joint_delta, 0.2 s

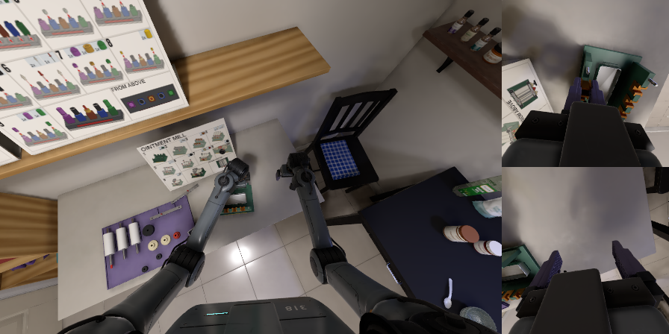R joints 6 -1 -5 86 0 -92 5, 468 -208 117, 0 0 -100, 0 -100 0, 94. L joints 11 -5 -24 78 -16 -91 -46, 451 32 115, 0 0 -100, -100 -5 0, 18. Torso joints 632. Base. Camera 216 -3 939, 36 -2 -93, -6 -100 0

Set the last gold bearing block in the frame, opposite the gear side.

L504501497486502511502482 B500500500
